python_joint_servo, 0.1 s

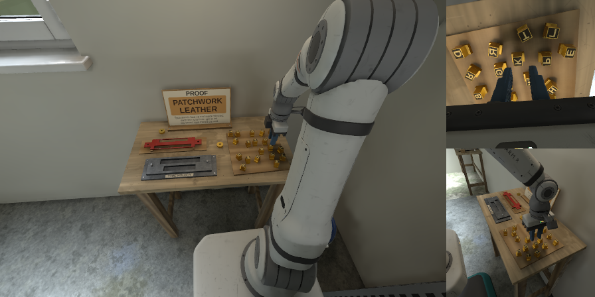R joints 15 16 118 0 45 -100, 485 -119 880, 1 -1 -100, -100 9 -1, 24. Torso joints 391. Camera 1 141 1419, 64 -7 -76, -11 -99 0
arm.servo_j([0.270, 0.283, 2.062, -0.007, 0.787, -1.747])
arm.gripper.move(0.024)
torso.move(0.391)

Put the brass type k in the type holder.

arm.servo_j([0.269, 0.298, 2.063, -0.007, 0.771, -1.750])
